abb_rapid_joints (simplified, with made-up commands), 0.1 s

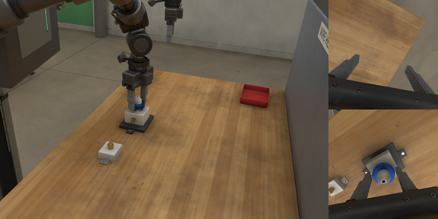R joints 115 -9 -125 102 -47 17 -134, 450 16 81, 0 0 -100, 45 90 0, 57. L joints -50 137 49 99 -74 26 139, 521 389 215, 0 0 -100, 0 100 0, 110. Torso joints 760. Base. Camera 603 -946 575, -6 88 -47, 99 10 6
T_ROB_R: MoveAbsJ [114.9,-8.8,-125.3,101.6,-47.4,17.1,-134.5], v10, fine, tool0;
T_ROB_R: g_MoveTo 57.5;
T_ROB_L: MoveAbsJ [-50.4,137.1,49.3,99.0,-74.3,25.8,139.4], v10, fine, tool0;
T_ROB_L: g_MoveTo 110.0;
Set_torso [760.3];
Set_base [0.0,0.0,0.0];

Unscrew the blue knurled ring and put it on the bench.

T_ROB_R: MoveAbsJ [114.1,-8.6,-124.5,101.2,-48.5,16.9,-128.5], v40, fine, tool0;
T_ROB_R: g_MoveTo 62.5;
T_ROB_L: MoveAbsJ [-50.5,137.1,49.3,98.8,-74.3,25.8,139.3], v10, fine, tool0;
